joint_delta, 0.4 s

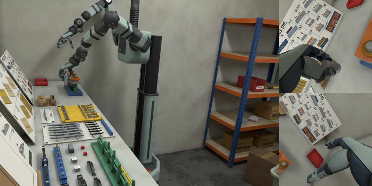R joints 165 18 13 122 18 -7 -13, 494 -197 298, 0 0 -100, 99 10 0, 81, tips 13 -11 103, 20 89 104, 5 90 105, -9 34 56. L joints 121 24 39 109 26 16 -34, 534 108 127, 1 0 -100, -93 36 -1, 18, tips 12 -20 104, 21 -49 105, 5 -51 105, -8 -37 46. Torso joints 801. Base. Camera 733 1627 470, -41 -87 -26, -91 41 8

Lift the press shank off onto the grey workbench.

R500499500501500501501500t500500500i500500500m500500500r500500500 L395503461438408535415485t501485496i497509497m501507497r500500500 B500500500
